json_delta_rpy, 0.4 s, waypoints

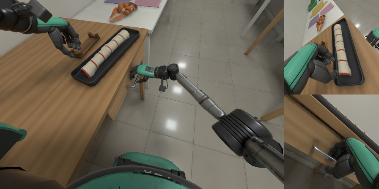R 548 153 756, 7 56 -82, 10 82 57, 24, tips 14 25 124, 21 68 126, 4 61 124, -12 66 121, -27 68 110. L 436 331 1010, 8 0 -100, -100 0 -8, 26, tips 15 -26 124, 21 -68 125, 4 -67 125, -13 -68 122, -28 -70 109. Base. Head 11 49. Camera 139 15 1259, 53 13 -84, 20 -98 -3

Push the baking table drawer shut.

{"right": {"position": {"x": -1.0, "y": 0.8, "z": 2.4}, "rotation": {"roll": 0.0, "pitch": 0.0, "yaw": 0.2}, "grip": 0.28, "thumb": {"thumb_x": 0.1, "thumb_y": 1.5, "thumb_z": -0.4}, "index": {"index_x": 0.0, "index_y": -1.0, "index_z": -1.0}, "middle": {"middle_x": 0.6, "middle_y": 11.2, "middle_z": 3.0}, "ring": {"ring_x": 0.0, "ring_y": -0.6, "ring_z": -0.1}, "little": {"little_x": 0.0, "little_y": 0.2, "little_z": 0.1}}, "left": {"position": {"x": -0.3, "y": 0.6, "z": 0.1}, "thumb": {"thumb_x": 0.1, "thumb_y": 0.6, "thumb_z": 0.3}, "index": {"index_x": -0.2, "index_y": -0.7, "index_z": 0.0}, "middle": {"middle_x": 0.0, "middle_y": 0.1, "middle_z": 0.0}, "ring": {"ring_x": 0.2, "ring_y": 0.3, "ring_z": 0.6}, "little": {"little_x": 0.2, "little_y": 0.2, "little_z": -0.1}}, "base": {"forward": 0.0, "left": 0.1, "turn_left": 0.0}}
